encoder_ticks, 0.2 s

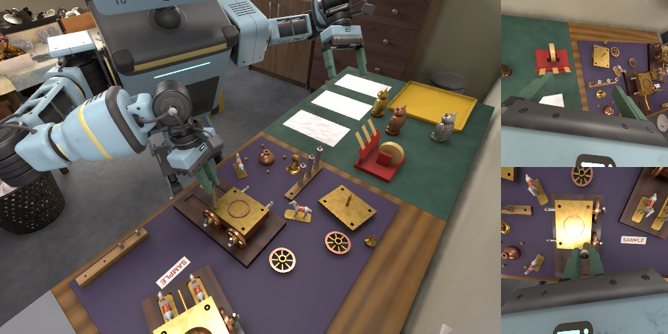R joints 121 32 -78 108 83 -90 42, 518 -90 937, 22 14 -97, 54 -84 1, 16. L joints 15 83 48 132 -90 80 -140, 440 390 1047, 64 -17 -75, -6 -98 18, 110. Torso joints 341. Base. Camera 929 -213 1399, -62 35 -70, 52 86 -3
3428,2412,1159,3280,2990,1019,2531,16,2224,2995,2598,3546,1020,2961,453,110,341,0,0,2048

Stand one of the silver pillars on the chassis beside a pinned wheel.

3420,2414,1155,3282,2983,1024,2531,0,2224,2996,2598,3546,1020,2960,453,110,341,0,0,2048
